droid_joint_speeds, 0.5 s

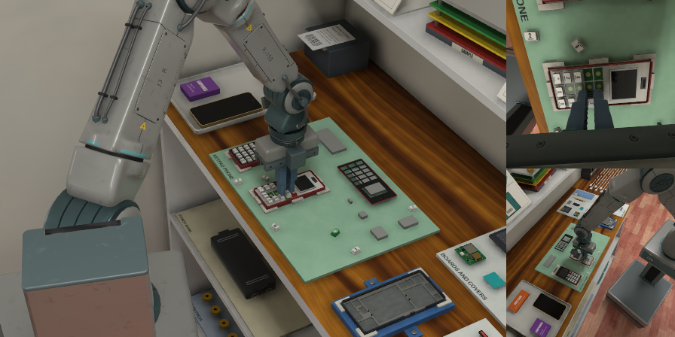R joints 35 41 -17 112 21 31 -82, 375 -353 36, 0 0 -100, 28 -96 0, 8. Torso joints 567. Base. Camera -818 -54 1094, 76 -15 -64, -19 -98 0

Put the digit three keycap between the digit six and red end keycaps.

[0.00, 0.00, 0.00, 0.00, 0.00, 0.00, 0.00, 0.95, 0.000, 0.000, 0.000, 0.000]
